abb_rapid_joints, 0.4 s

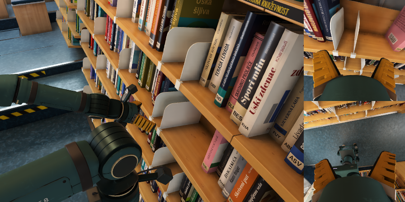R joints -15 22 -8 72 -17 89 9, 561 -211 1250, 0 0 -100, 0 -100 0, 87. L joints -26 39 -28 85 -50 6 48, 771 158 1143, 84 0 -54, 0 -100 0, 87. Torso joints 103. Camera 508 -475 1745, 32 72 -61, 91 -42 -1
T_ROB_R: MoveAbsJ [-15.2,22.1,-7.5,72.2,-17.0,88.9,9.0], vmax, fine, tool0;
T_ROB_R: g_MoveTo 87.0;
T_ROB_L: MoveAbsJ [-25.7,38.5,-27.8,85.0,-49.8,5.7,48.4], vmax, fine, tool0;
T_ROB_L: g_MoveTo 87.0;
Set_torso [102.8];

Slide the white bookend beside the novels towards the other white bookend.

T_ROB_R: MoveAbsJ [-15.3,22.0,-7.5,72.3,-17.0,88.8,9.0], vmax, fine, tool0;
T_ROB_L: MoveAbsJ [-31.4,35.9,-33.8,90.6,-50.1,3.8,50.4], vmax, fine, tool0;
T_ROB_L: g_MoveTo 87.2;
